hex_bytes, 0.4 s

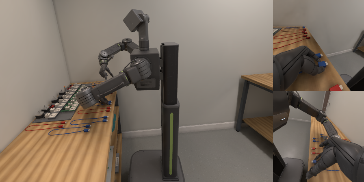R -228 329 1185, 45 88 -18, -36 -1 -93, 60, tips 13 -11 103, 13 88 104, 5 36 63, -8 33 56, -18 32 50. L -250 512 1119, 69 72 3, 4 0 -100, 5, tips 13 -27 105, 13 -53 105, 5 -36 61, -8 -33 54, -18 -33 49. Base. Camera 526, -2 36 93, 100 6 0

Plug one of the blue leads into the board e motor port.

8008008008008008004108008008008008008008008008008008008008008008009267FE6D6800800800FFF7FD8408127F57BC8128017FE7E28018017EF7FD7FF7EC800800800
